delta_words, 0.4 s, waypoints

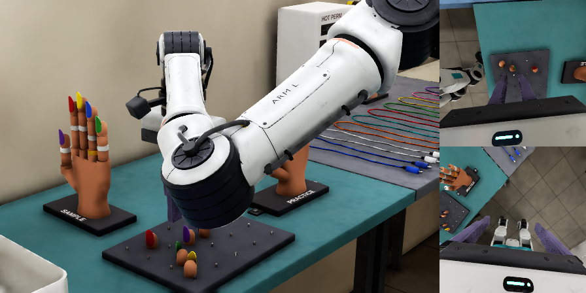R 442 204 1162, 0 100 0, 100 0 -9, 128. L -53 459 1004, 1 100 1, -81 0 59, 30. Camera 553, 0 32 95, 100 0 0

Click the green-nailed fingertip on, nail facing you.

R right 0 L left 5 down 28 near 7 ccw 2
